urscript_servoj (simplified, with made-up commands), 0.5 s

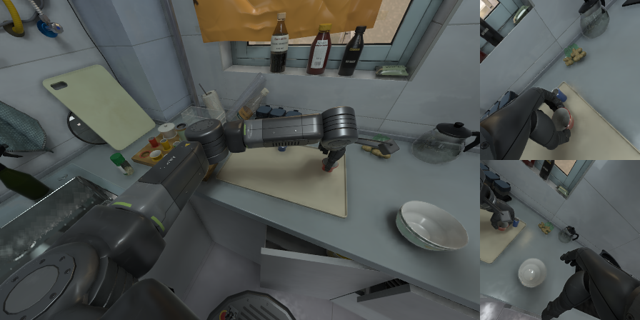R joints 113 63 -67 121 83 -98 56, 444 -257 1054, 0 0 -100, 100 0 0, 96, tips 15 -12 123, 21 106 124, 4 106 125, -13 107 122, -28 104 102. L joints 92 18 -80 87 50 -81 64, 604 8 867, 0 0 -100, -100 8 0, 38, tips 15 -21 124, 24 -73 125, 6 -74 125, -10 -41 58, -21 -40 52. Torso joints 188. Base. Head 32 37. Camera 146 44 1274, 58 42 -70, 52 -85 -8
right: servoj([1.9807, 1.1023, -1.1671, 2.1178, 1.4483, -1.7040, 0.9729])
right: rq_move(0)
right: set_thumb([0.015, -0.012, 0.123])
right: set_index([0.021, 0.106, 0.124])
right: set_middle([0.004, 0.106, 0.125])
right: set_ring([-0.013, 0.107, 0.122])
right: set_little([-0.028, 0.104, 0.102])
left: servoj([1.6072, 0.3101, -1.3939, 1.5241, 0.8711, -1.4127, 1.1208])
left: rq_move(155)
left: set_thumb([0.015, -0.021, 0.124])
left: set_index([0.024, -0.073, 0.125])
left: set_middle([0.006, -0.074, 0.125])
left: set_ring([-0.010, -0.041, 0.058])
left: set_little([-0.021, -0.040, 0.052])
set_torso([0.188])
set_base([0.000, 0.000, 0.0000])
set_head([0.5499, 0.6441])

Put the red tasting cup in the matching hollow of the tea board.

right: servoj([1.9817, 1.1012, -1.1668, 2.1183, 1.4488, -1.7052, 0.9743])
left: servoj([1.6179, 0.3757, -1.3715, 1.5972, 0.8902, -1.4495, 1.1261])
left: rq_move(194)
left: set_thumb([0.016, -0.031, 0.123])
left: set_index([0.023, -0.068, 0.125])
left: set_middle([0.006, -0.069, 0.124])
left: set_ring([-0.011, -0.042, 0.057])
left: set_little([-0.021, -0.041, 0.052])
set_base([0.000, 0.000, -0.0005])
